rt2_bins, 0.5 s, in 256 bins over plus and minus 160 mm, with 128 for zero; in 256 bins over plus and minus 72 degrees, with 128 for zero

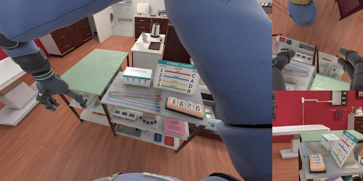R 447 331 327, 0 0 -100, 0 100 0, 122, tips 0 -75 177, 15 70 178, -15 70 178. Base. Camera 138 -1 745, 70 -1 -71, -2 -100 0

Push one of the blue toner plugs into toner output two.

0 127 128 128 128 128 128 108 128 138 128 128 114 127 128 114 127 128 128 128
